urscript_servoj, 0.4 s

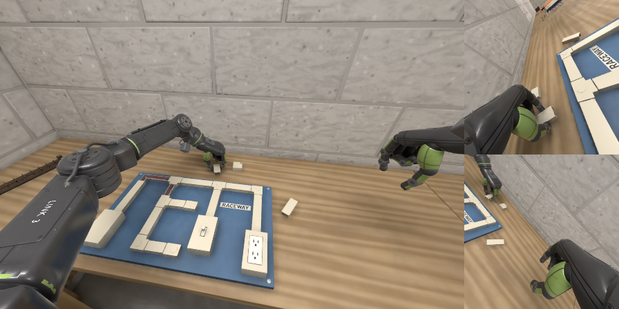R joints 124 73 -98 115 93 -75 27, 443 -292 231, 1 0 -100, 96 29 1, 25, tips 15 19 125, 15 75 125, 6 43 74, -10 40 66, -21 39 59. L joints 85 27 -92 45 126 -64 -66, 637 158 25, 2 -6 -100, -29 95 -6, 11, tips 15 -27 124, 15 -63 125, 6 -44 70, -10 -40 62, -21 -39 56. Torso joints 372. Base. Camera 110 13 495, 79 13 -60, 16 -99 0
servoj([2.1686, 1.2726, -1.7095, 2.0120, 1.6185, -1.3032, 0.4778]) # right
rq_move(188) # right
set_thumb([0.015, 0.019, 0.125]) # right
set_index([0.015, 0.075, 0.125]) # right
set_middle([0.006, 0.043, 0.074]) # right
set_ring([-0.010, 0.040, 0.066]) # right
set_little([-0.021, 0.039, 0.059]) # right
servoj([1.4868, 0.4679, -1.5976, 0.7779, 2.1997, -1.1097, -1.1479]) # left
rq_move(225) # left
set_thumb([0.015, -0.027, 0.124]) # left
set_index([0.015, -0.063, 0.125]) # left
set_middle([0.006, -0.044, 0.070]) # left
set_ring([-0.010, -0.040, 0.062]) # left
set_little([-0.021, -0.039, 0.056]) # left
set_torso([0.372])
set_base([0.000, 0.000, 0.0000])

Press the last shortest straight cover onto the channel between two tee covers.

servoj([2.1660, 1.2748, -1.7113, 2.0168, 1.6146, -1.2996, 0.4802]) # right
rq_move(189) # right
set_thumb([0.015, 0.019, 0.124]) # right
set_index([0.015, 0.074, 0.125]) # right
set_middle([0.006, 0.044, 0.074]) # right
set_ring([-0.010, 0.040, 0.065]) # right
servoj([1.5707, 0.6626, -1.5894, 1.0200, 2.2081, -1.2100, -1.1275]) # left
rq_move(255) # left
set_thumb([0.016, -0.039, 0.121]) # left
set_index([0.016, -0.052, 0.122]) # left
set_middle([0.006, -0.044, 0.066]) # left
set_ring([-0.009, -0.040, 0.058]) # left
set_little([-0.020, -0.039, 0.053]) # left
set_torso([0.374])
set_base([0.000, 0.000, -0.0001])
